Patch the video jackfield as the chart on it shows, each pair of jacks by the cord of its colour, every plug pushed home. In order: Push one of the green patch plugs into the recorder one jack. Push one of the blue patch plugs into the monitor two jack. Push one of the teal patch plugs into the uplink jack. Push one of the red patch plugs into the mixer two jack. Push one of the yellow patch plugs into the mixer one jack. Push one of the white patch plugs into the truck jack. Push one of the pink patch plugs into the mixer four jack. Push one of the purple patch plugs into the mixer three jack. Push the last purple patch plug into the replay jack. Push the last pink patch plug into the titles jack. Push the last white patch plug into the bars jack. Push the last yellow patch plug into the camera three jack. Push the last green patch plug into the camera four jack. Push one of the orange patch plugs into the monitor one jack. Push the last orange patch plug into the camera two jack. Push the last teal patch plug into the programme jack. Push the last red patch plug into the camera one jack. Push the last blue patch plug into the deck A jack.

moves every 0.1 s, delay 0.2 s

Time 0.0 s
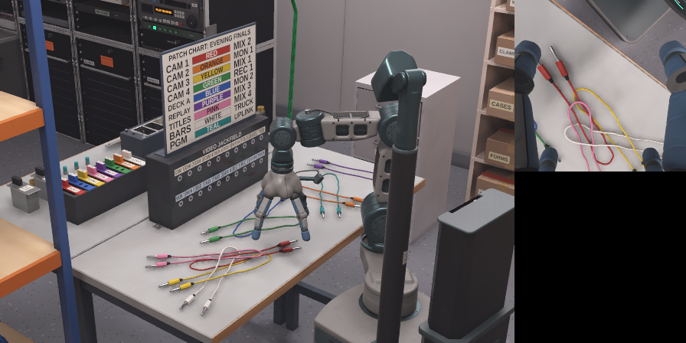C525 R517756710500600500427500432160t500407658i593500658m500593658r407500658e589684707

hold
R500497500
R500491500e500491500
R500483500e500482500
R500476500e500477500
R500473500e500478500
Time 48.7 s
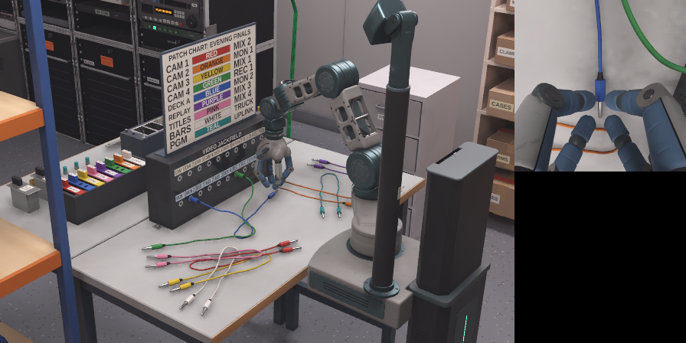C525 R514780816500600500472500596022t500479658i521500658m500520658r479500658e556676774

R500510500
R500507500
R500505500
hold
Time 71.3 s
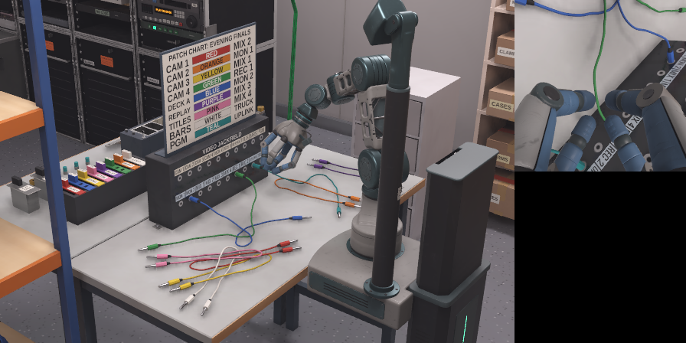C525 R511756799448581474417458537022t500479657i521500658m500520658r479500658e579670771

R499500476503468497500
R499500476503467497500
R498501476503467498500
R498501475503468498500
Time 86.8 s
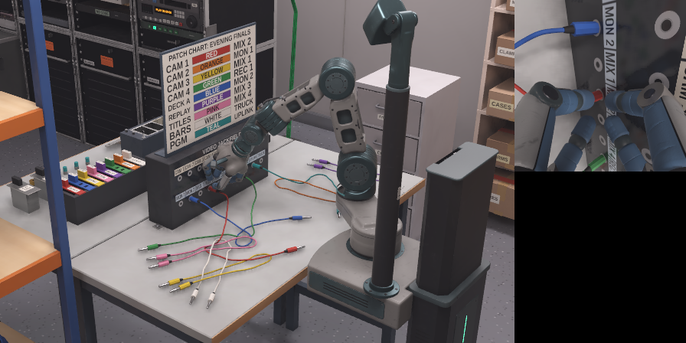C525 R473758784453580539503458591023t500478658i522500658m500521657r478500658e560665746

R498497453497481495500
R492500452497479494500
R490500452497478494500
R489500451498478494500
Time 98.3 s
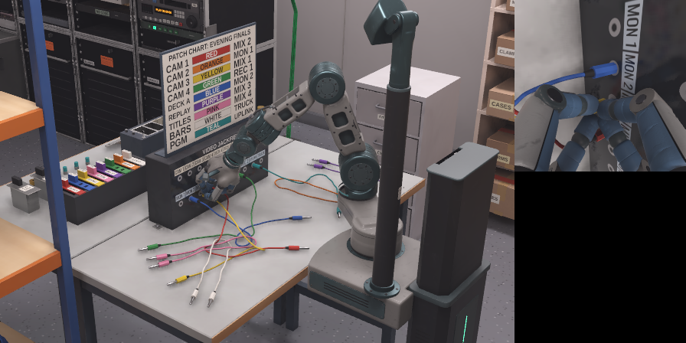C525 R464768779453580538501457590005t500485655i508500653m500509653r485500655e547669746

R490499508
R488499509500501501500
R488500509
R492499507500500501500
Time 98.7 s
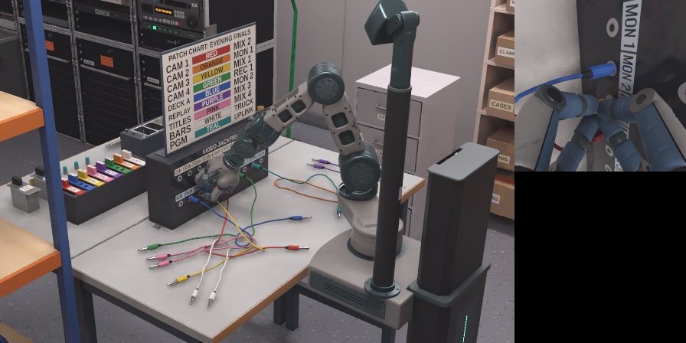C525 R462767781452579539501456590005t500485655i508500653m500509653r485500655e545670746

R493500506500500501500
hold
hold
R497500502i478500484m500478484r527500481
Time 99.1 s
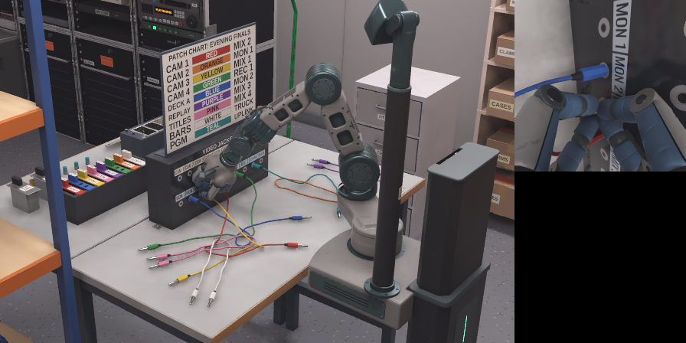C525 R461767781454580538500458591005t500485655i508500653m500509653r485500655e545670747

R499499499t500510494i488500492m500488492r518500489
R500494498t500499500i504500501m500503501r502500499
R501487497t500493502i514500504m500513504r493500502
R507480493t500492502i513500504m500512504r492500502
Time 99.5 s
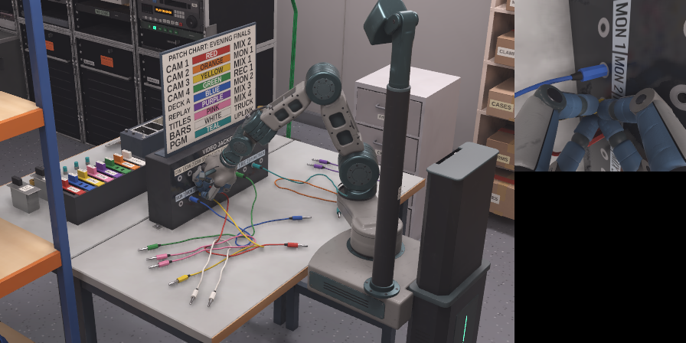C525 R461767781453579538501457590006t500485655i509500653m500510653r485500655e546669747

R515478487500499500500t500495503i508500504m500508504r493500503
R520482477499495499500i503500502m500503502r498500502
R520487468499490498500t500502501r500500501
R513492463499483497500r501500500
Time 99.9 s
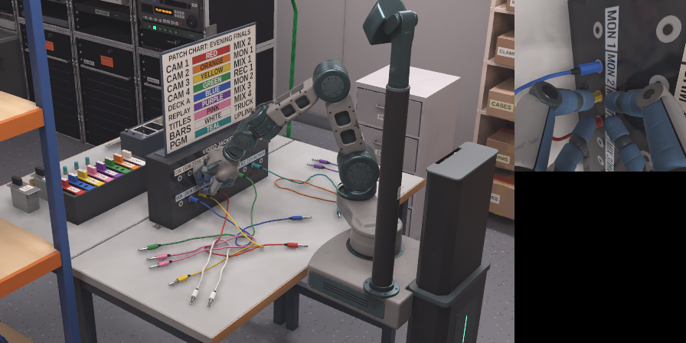C525 R466758775451579537498457590024t500478658i521500658m500521658r479500658e556666745

R504496461498478496500
R498499461498475495500
R496501462498474495500
R495501462498473495500
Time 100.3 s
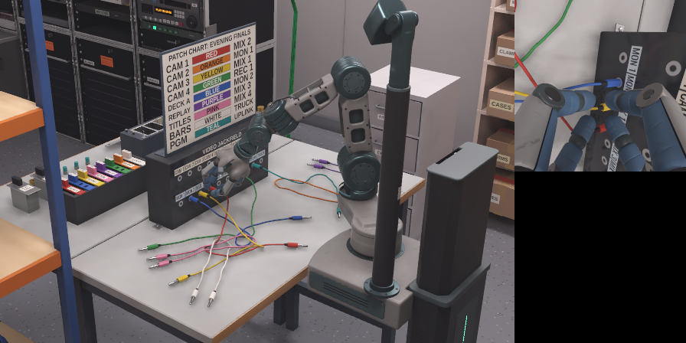C525 R469756759447582521470459586022t500480658i521500658m500521658r479500658e564664745

R495500462498473495500
R494500461499473494500
R494501461500474495500
R494501462501474495500
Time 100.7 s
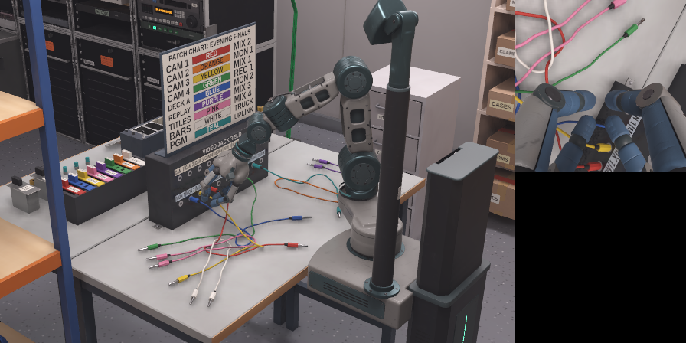C525 R467756742450586499437464569022t500480658i521500658m500521658r479500658e563665745

R494500462501474495500
R494500462501474495500
R494501462501474495500
R494500462502474495500
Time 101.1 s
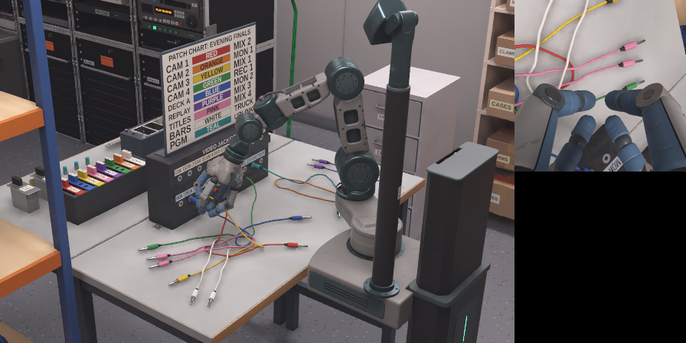C525 R465757725460590483414469539022t500480658i521500658m500521658r479500658e555665744

R494500461503474496500
R494500461503474497500
R494501461503474497500
R494501461503474497500
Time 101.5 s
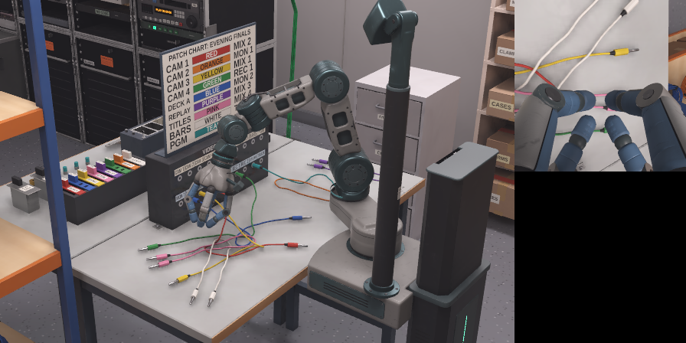C525 R463757709474593474404473502022t500480658i521500658m500521658r479500658e544667740

R494500461504475497500
R494500464504477498500
R495500467504479498500
R496501473503482499500
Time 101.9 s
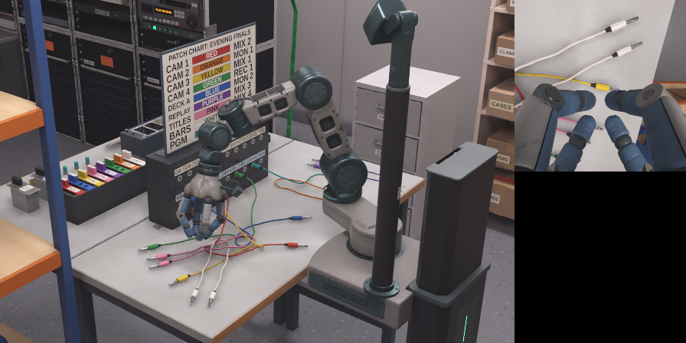C525 R461757694486595472407478469022t500480658i521500658m500521658r479500658e532670733

R497500479502486499500
R498500485502490500500
R499500490501494500500
R499500495500497500500
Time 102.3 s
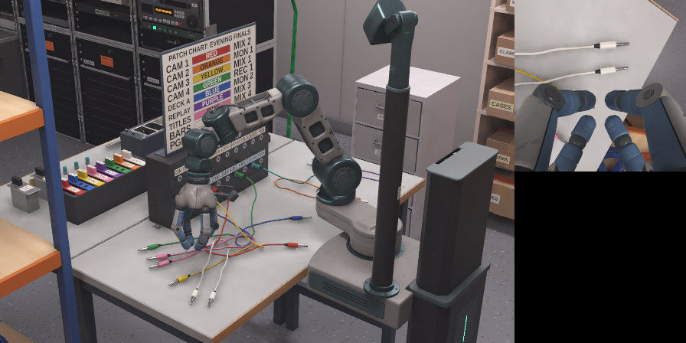C525 R460757683495597474418481446022t500480658i521500658m500521658r479500658e525672727

R500500499
hold
hold
R500504498498500500500
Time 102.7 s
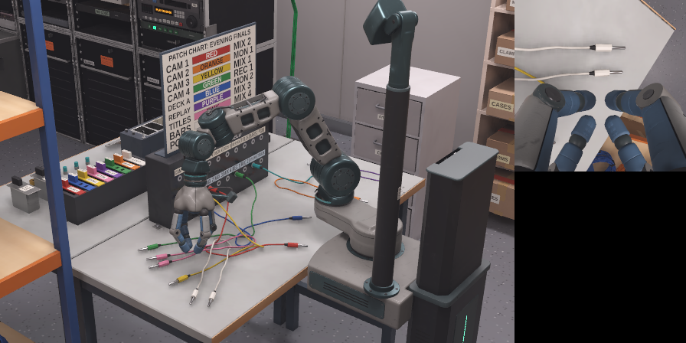C525 R460757682496597474420482443022t500480658i521500658m500521658r479500658e524672727

R500510496495501501500
R501516494491501502500
R502520492487501502500e497509510
R502527490484502503500
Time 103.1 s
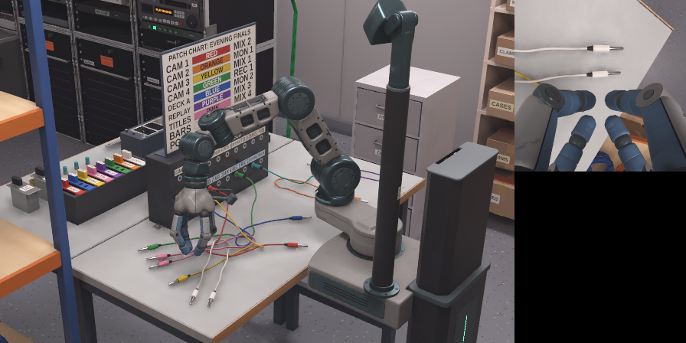C525 R460761680494595468420477445022t500480658i521500658m500521658r479500658e524673728

R501532488482502503500
R502532489484502503500
R501530493488501502500
R501525496493501502500
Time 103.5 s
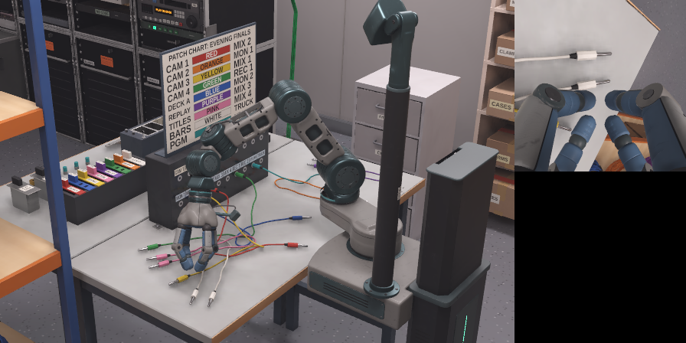C525 R460773675490585448419463454022t500480658i521500658m500521658r479500658e520679731

R500520499
R501515500
R501511500
R500508500
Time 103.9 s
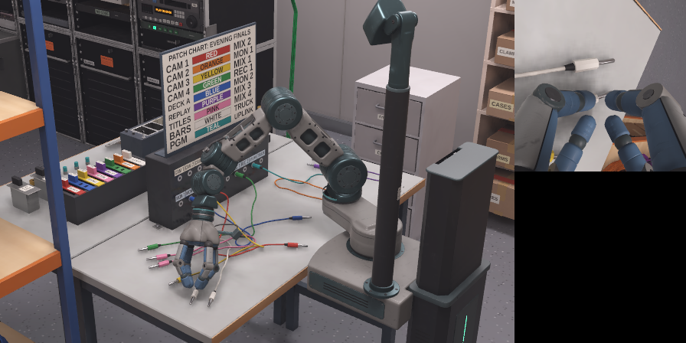C525 R461781673489581443420459457022t500480658i521500658m500521658r479500658e516683732

R500505500
hold
R500501500
Rt500501500i494500500m500495500r505500500
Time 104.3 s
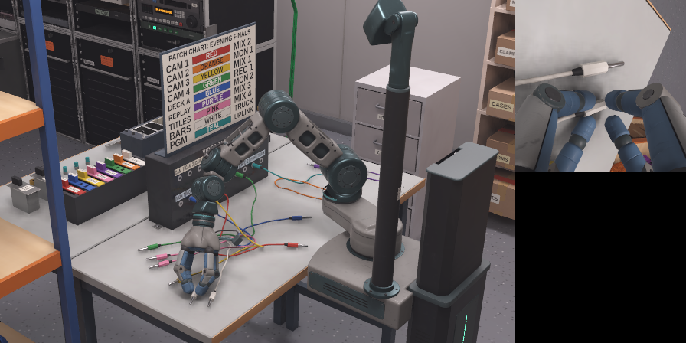C525 R461784673488581443420458457022t500480658i521500658m500521658r479500658e515684731

R500501500
Rm500495500r505500500
Rt500509496i489500494m500489494r512500494
Rt500516491i480500486m500480487r523500486
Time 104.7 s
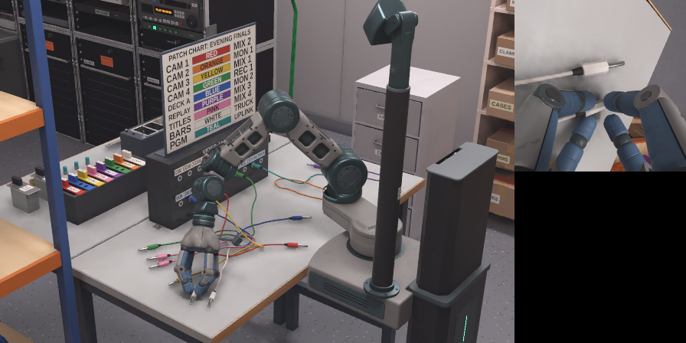C525 R461784673488581443420458458018t500480658i516500658m500517658r481500658e515684731

Rt500518490i479500485m500479485r525500483
Rt500522487i476500483m500476483r531500479
Rt500522487i476500483m500476483r532500478
Rt500522487
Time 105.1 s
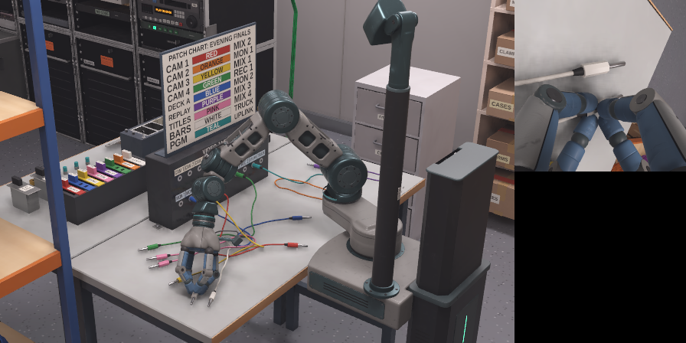C525 R461784673488581443420459457007t500483656i508500653m500509653r484500656e515684731

hold
hold
R500497500
R500492500
R500484500
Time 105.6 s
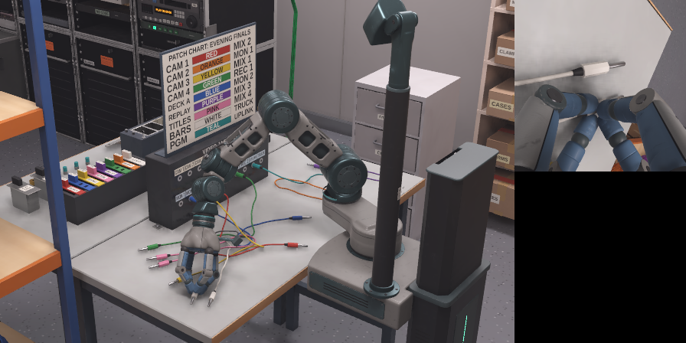C525 R461784673488581443420458457006t500484656i508500653m500509653r484500656e515684731

R501476502500502500500
R504471508500506500500
R509471517500511500500
R514475530500515500500
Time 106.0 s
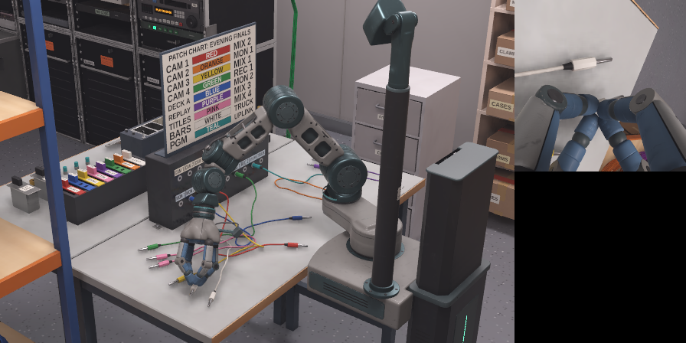C525 R462773676485581444417458462005t500485656i508500653m500509653r486500656e521679733

R519479540500516499500
R521483545500517499500
R521486545500517499500
R521488545501517500500
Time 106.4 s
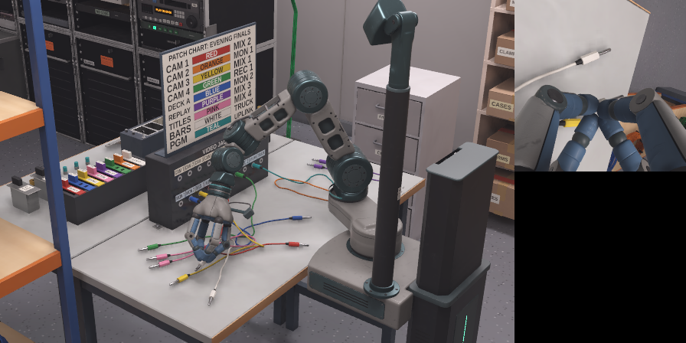C525 R469765693472581449410459484005t500485656i508500653m500509653r486500656e539671740

R522490546501517500500
R522492547500517499500
R521494547500517499500
R521495547501517499500
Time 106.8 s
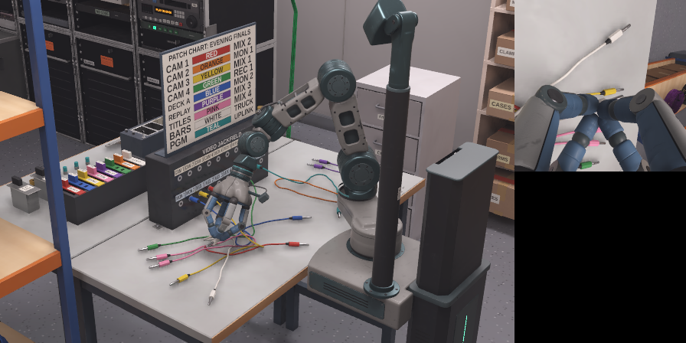C525 R478761713460581458409459507005t500485656i508500653m500509653r486500656e558666746

R521496546501517499500
R521497546500518499500
R521498547500518499500
R522498547501518499500
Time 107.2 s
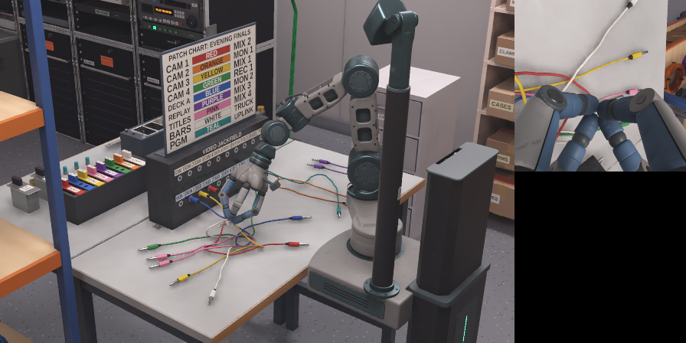C525 R485759730452582468413459527005t500485656i508500653m500509653r486500656e574665748

R521499547501517499500
R521500546500517500500
R521500546500518500500e521500500
R521500546501518499500e519500501
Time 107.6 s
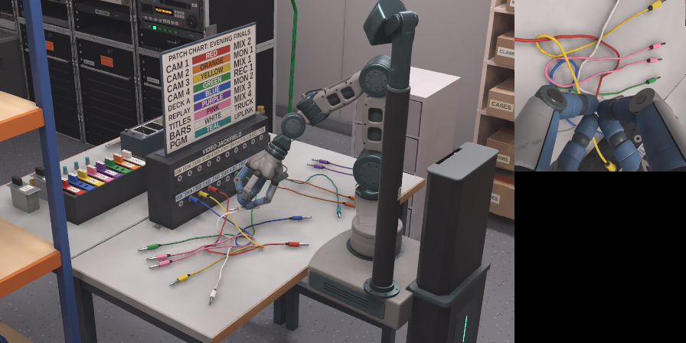C525 R494759751446582482422460548005t500485656i508500653m500509653r486500656e585664747

R522500546501517499500e515501499
R520500547500517499500
R520501547500518499500
R521500547500518500500
